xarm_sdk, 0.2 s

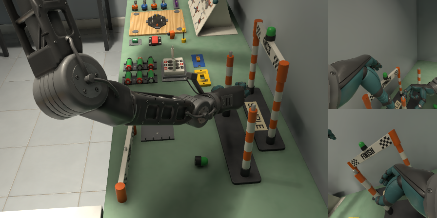R 483 -70 152, 11 91 -39, 99 -11 4, 40, tips 15 19 124, 23 74 125, 7 75 125, -10 40 66. L 509 54 381, 3 -53 -85, -81 48 -33, 96, tips 15 12 123, 21 -106 124, 4 -106 125, -13 -107 122. Camera 285 -943 757, 0 79 -61, 100 -4 -5
right.set_servo_cartesian([483.0, -70.0, 152.4, 173.7, -66.9, 89.7])
right.set_gripper_position(357)
right.move_thumb(14.9, 19.1, 124.3)
right.move_index(23.4, 74.3, 125.2)
right.move_middle(6.7, 74.6, 125.1)
right.move_ring(-9.9, 40.0, 65.6)
left.set_servo_cartesian([509.1, 53.8, 380.6, -158.9, -24.7, -129.7])
left.set_gripper_position(850)
left.move_thumb(15.0, 12.0, 123.1)
left.move_index(21.1, -105.6, 124.2)
left.move_middle(4.0, -106.2, 125.3)
left.move_ring(-12.6, -106.9, 121.5)

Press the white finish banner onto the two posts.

right.set_servo_cartesian([464.3, -88.2, 162.1, 176.4, -58.3, 87.3])
right.set_gripper_position(356)
right.move_thumb(15.6, 18.6, 124.3)
right.move_index(23.1, 74.5, 125.2)
right.move_middle(6.7, 74.7, 125.1)
right.move_ring(-9.9, 40.0, 65.7)
left.set_servo_cartesian([508.9, 54.0, 380.1, -158.9, -24.7, -129.7])
